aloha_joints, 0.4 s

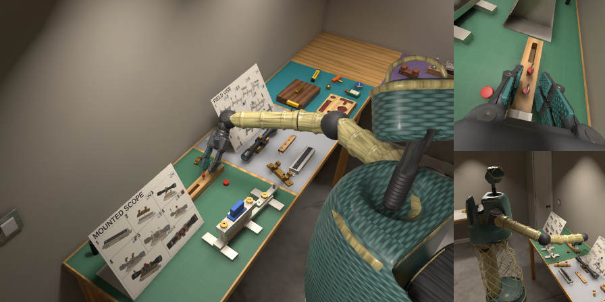R joints 72 28 91 59 127 71 90, 886 -69 84, -22 67 -71, 95 31 -1, 34. Torso joints 831. Base. Camera -196 679 1347, 59 -46 -66, -61 -79 1
[1.260, 0.493, 1.594, 1.026, 2.213, 1.236, 1.564, 0.31, 0.831, 0.000, 0.000, 0.000]

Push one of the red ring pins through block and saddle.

[1.259, 0.492, 1.594, 1.024, 2.214, 1.237, 1.563, 0.00, 0.831, 0.000, 0.000, 0.000]
